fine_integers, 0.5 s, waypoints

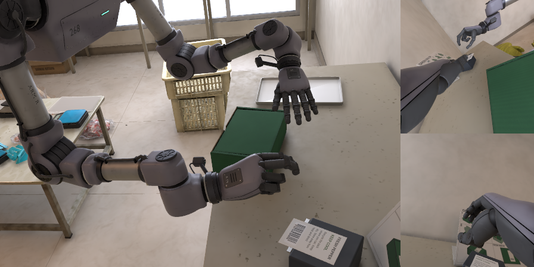R 559 -117 982, 72 54 -44, 57 -9 82, 36, tips 15 21 124, 23 73 125, 5 73 125, -11 40 66, -27 38 60. L 507 175 933, 7 -27 -96, -34 90 -28, 28, tips 56 -104 74, 30 -140 101, 5 -154 102, -20 -145 97, -44 -119 89. Base. Camera 691 -741 1512, -38 75 -54, 92 37 -13
55875,-11728,98178,15461,19153,14879,3627,1538,2146,12415,2279,7266,12530,500,7280,12498,-1131,4021,6647,-2706,3773,5993,50731,17459,93290,-5487,30386,-4383,2787,5567,-10383,7403,2984,-13980,10135,500,-15358,10190,-2012,-14482,9737,-4366,-11943,8881,0,0,0

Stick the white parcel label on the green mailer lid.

55846,-11590,98144,15476,19132,14880,3652,1543,2116,12419,2271,7274,12527,500,7287,12494,-1133,4021,6657,-2708,3773,6001,50676,17590,93304,-5498,30378,-4395,2828,5660,-10380,7477,3045,-14269,9760,500,-15362,10153,-2024,-14495,9721,-4384,-12203,8592,-207,-1204,-740
